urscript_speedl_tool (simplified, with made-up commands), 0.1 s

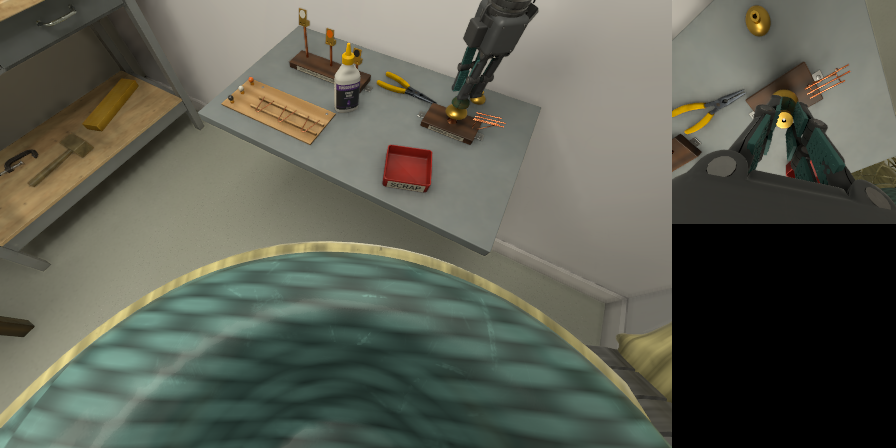R 288 393 540, 0 100 0, 19 0 -98, 18. Base. Camera 504, 0 89 46, 100 0 0

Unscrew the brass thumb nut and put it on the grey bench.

speedl(in_tool([0.000, 0.000, -0.005, -0.01, 0.03, -1.86]), a=5)
rq_move(255)
set_base([0.000, 0.000, 0.00])
